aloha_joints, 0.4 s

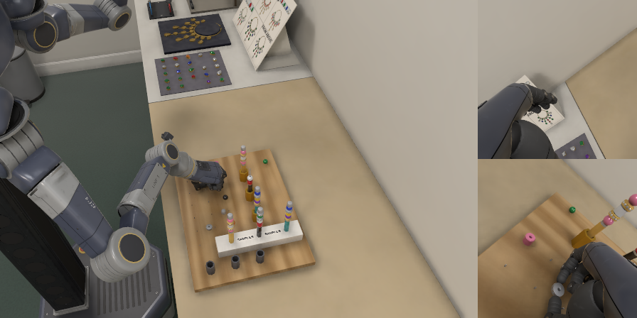R joints 41 48 -107 96 9 -63 72, 467 -61 16, 2 4 -100, 99 10 3, 9, tips 17 30 106, 18 64 108, 6 44 74, -10 40 66, -21 39 59. L joints 47 77 -28 93 52 -115 13, 504 339 417, 0 0 -100, -100 0 0, 96, tips 15 12 123, 21 -106 124, 4 -106 125, -13 -107 122, -28 -104 102. Torso joints 627. Base. Camera 390 -814 974, 15 65 -74, 97 -23 -1
[0.826, 1.336, -0.485, 1.624, 0.901, -2.012, 0.226, 1.00, 0.015, 0.012, 0.123, 0.021, -0.106, 0.124, 0.004, -0.106, 0.125, -0.013, -0.107, 0.122, -0.028, -0.104, 0.102, 0.719, 0.832, -1.876, 1.683, 0.163, -1.105, 1.251, 0.09, 0.017, 0.030, 0.106, 0.018, 0.064, 0.108, 0.006, 0.044, 0.074, -0.010, 0.040, 0.066, -0.021, 0.039, 0.059, 0.627, 0.000, 0.000, 0.000]

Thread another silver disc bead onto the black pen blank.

[0.826, 1.337, -0.485, 1.624, 0.902, -2.012, 0.226, 1.00, 0.015, 0.012, 0.123, 0.021, -0.106, 0.124, 0.004, -0.106, 0.125, -0.013, -0.107, 0.122, -0.028, -0.104, 0.102, 0.718, 0.837, -1.870, 1.691, 0.170, -1.113, 1.246, 0.06, 0.017, 0.029, 0.106, 0.018, 0.061, 0.107, 0.006, 0.044, 0.074, -0.010, 0.040, 0.065, -0.021, 0.039, 0.059, 0.626, 0.000, 0.000, 0.000]
